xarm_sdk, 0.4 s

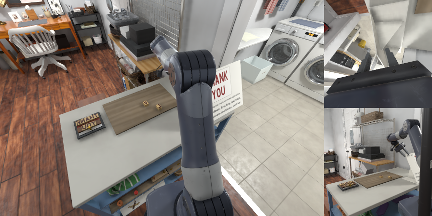R 566 -118 260, -25 -61 -75, 82 27 -50, 44. Base. Head -12 47. Camera 19 137 688, 67 -14 -73, -21 -98 0
arm.set_servo_cartesian([565.9, -117.6, 260.1, -146.5, 26.0, 124.6])
arm.set_gripper_position(338)
base.move(0.0, 0.0, 0.0)
head.move(-11.9, 47.0)

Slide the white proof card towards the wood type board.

arm.set_servo_cartesian([560.9, -129.0, 246.1, -146.6, 26.0, 124.6])
base.move(0.1, 0.0, 0.0)
head.move(-11.8, 47.0)
